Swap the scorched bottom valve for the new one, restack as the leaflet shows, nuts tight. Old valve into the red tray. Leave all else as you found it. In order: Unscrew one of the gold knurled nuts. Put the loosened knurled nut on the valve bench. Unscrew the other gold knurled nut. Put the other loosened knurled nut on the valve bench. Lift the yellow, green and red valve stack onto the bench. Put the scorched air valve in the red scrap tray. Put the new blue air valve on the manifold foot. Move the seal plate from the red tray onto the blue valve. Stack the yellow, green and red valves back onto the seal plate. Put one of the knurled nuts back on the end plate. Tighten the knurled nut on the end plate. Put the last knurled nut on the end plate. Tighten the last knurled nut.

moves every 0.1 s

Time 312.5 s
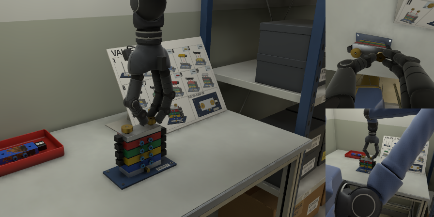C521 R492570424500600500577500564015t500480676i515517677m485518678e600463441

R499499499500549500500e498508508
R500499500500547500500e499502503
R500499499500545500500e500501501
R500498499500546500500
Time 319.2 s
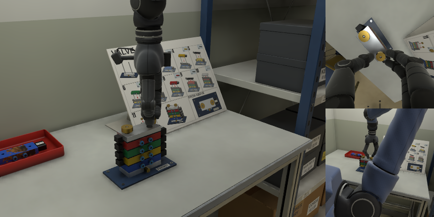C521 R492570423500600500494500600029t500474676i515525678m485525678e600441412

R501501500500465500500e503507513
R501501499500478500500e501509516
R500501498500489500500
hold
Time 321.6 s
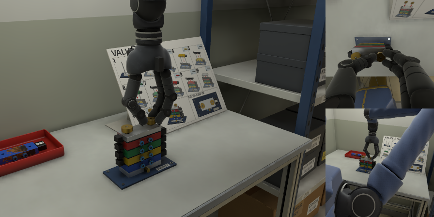C521 R492571424500600500587500549014t500481676i515517677m485517677e600464442

R500498500500548500500e499503502
R500499500500546500500
R500499500500546500500e499504504
R500499500500548500500
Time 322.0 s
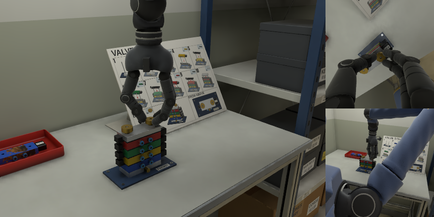C521 R492571424500600500598500481014t500481676i515517677m485517678e600466444

R500498500500549500500
R500499500500549500500e499508507
R501499500500549500500
R501498500500549499500
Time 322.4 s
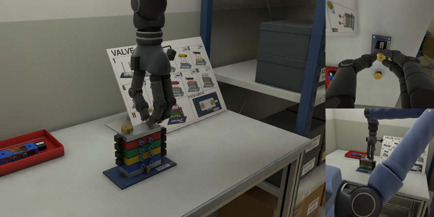C521 R492571425500600500561500420014t500481676i515517677m485518678e600469447

R501499500500549500500e499508507
R501499499500549500500
R501498499500549500500e500508507
R501499499500549500500
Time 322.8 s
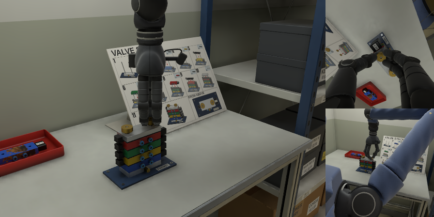C521 R493571425500600500492500400014t500482676i515518678m485518678e599472449

R501499498500549500500e500507506
R501499498500549500500
R501499498500548500500e503495496
R501499498499546500500e504492493
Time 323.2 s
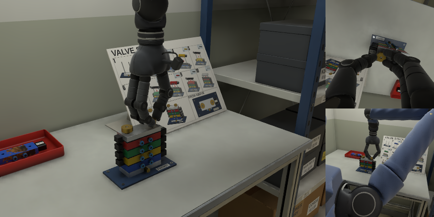C521 R493571425500600500428500430014t500482676i515518678m485518678e599473450

R501498498500546500500
R500499498500547500500e500506505
R500499498500548500500
R500498498500549500500e499507506
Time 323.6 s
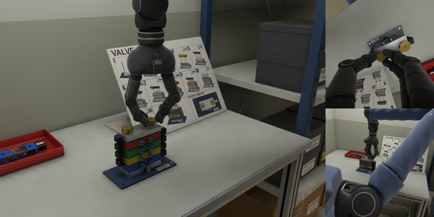C521 R493571424500600500400500494014t500482676i515517678m485518678e599473450

R500499498500549500500e502497498
R500499498500547500500e503492494
R499498498500543500500e503493495
R499499499500535501500e504491492
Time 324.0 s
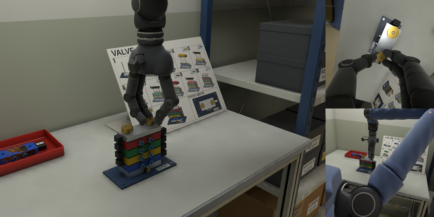C521 R493571424500600500417501556014t500481676i515517678m485518678e599471449

R500499499500526501500
R500498499500514500500
R500499499500504500500t500514494i500490496m500489496
Rt500515494
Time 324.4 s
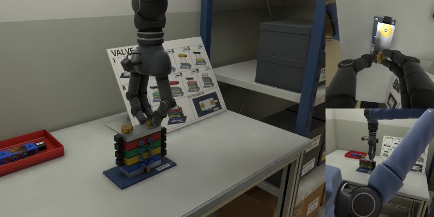C521 R493571424500600500429500570014t500481676i515517677m485517678e600470447

Ri500489496m500488496
Rt500510497i500494498m500493498
Rt500502500i500499500m500499500
R501498499501498500500t500499500i500501500m500501500e501498498
R501498499501495500500t500498500i500502500m500502500e501497498
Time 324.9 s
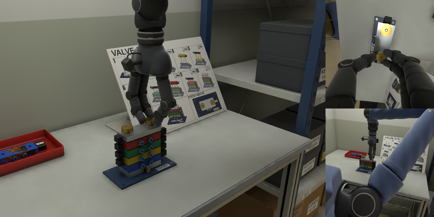C521 R493570424500600500428500569017t500479677i515519678m485519678e600469447

R501498499500490500500t500497499i500504499m500504499
R501497499500479500500t500495500i500505500m500505500
R501497499500468500500i500506500m500506500e502496496
R500497499500458500500i500504500m500503500
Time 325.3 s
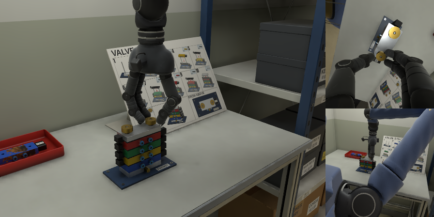C521 R493570424500600500408500538027t500475676i515524678m485524678e601467446

R500497500501453500500i500502500e502494494
R500499500501452500500e502493493
R500499500500451500500
R500498500500451500500e502494494
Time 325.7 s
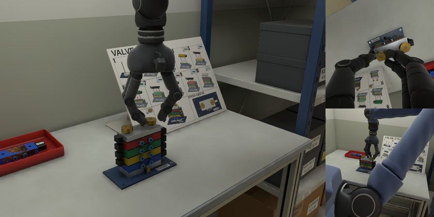C521 R493570425500600500405500468028t500474676i515525678m485524678e601464443

R499499500501451500500
R499499499501451500500e500493493
R499499499500451500500
R499498499500451500500e501493492
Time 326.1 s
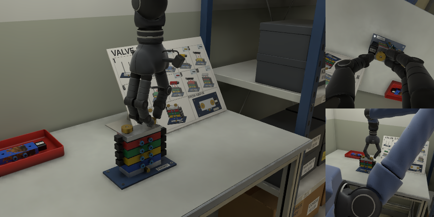C521 R493570425500600499451500413028t500474676i515525678m485524678e601461439

R499499499501451500500
R499498498501451500500e500492491
R499498499500451500500
R499498499500451500500e500492492
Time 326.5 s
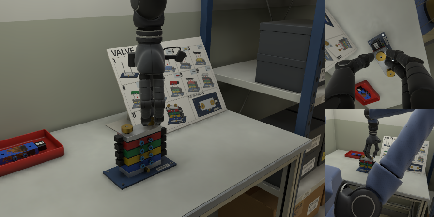C521 R492570425500600500522500402028t500474676i515525678m485524678e601457435

R499499499500451500500
R499499497501451500500e500491490
R499499497501451501500
R500498497500451501500e501492489
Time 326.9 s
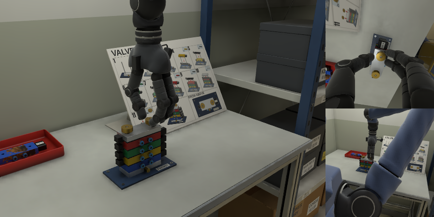C521 R492570425500600500582500442028t500474676i515525678m485524678e601453430

R500498498500451500500
R500498498501451500500
R500499498501451500500e499492489
R500499497500451500500
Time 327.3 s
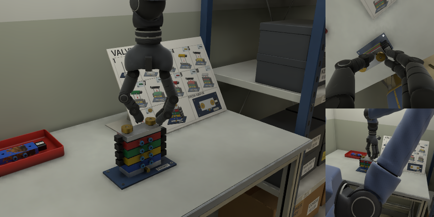C521 R492570424500600500599500512028t500474676i515525678m485524678e601449425

R500498497500451500500e499491487
R501498497500451500500
R501499498500451500500
R501499498500451501500e500492487
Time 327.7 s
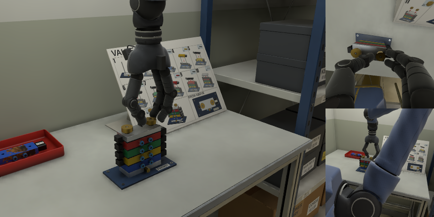C521 R492570424500600500566500575028t500474676i515525678m485524678e600445419

R501499498500451501500
R501498498501451500500
R501498498501451500500e499496493
R501498498500451500500e501499500
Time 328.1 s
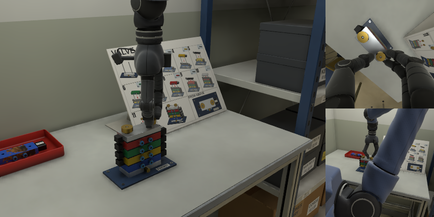C521 R492570423500600500499500600028t500474676i515525678m485524678e600442413

R502500499500456500500e502503506
R501501500500467500500e501507512
R501502499500480500500e501510515
R500500499500491500500
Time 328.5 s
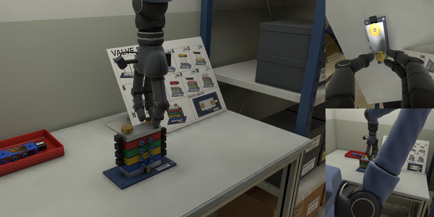C521 R493571424500600500457500590028t500474676i515525678m485524678e601444416

hold
R500498498
hold
hold
